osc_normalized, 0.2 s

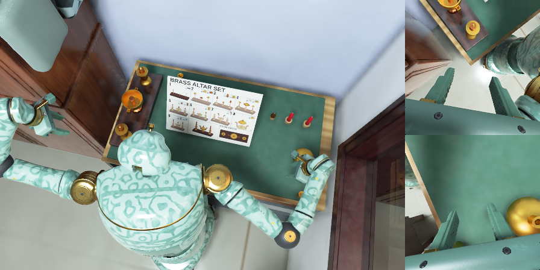R 185 -574 112, 16 31 -94, 89 -46 0, 47. L 341 311 410, 13 -29 -95, -92 -39 -1, 58. Base. Camera -115 -197 1444, 35 0 -94, -6 -100 -2

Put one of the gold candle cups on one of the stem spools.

[-0.243, -0.146, -0.068, -0.026, 0.013, -0.062, 0.14, 0.000, 0.000, 0.000, 0.000, 0.000, 0.000, -0.05, 0.000, 0.000, 0.000]
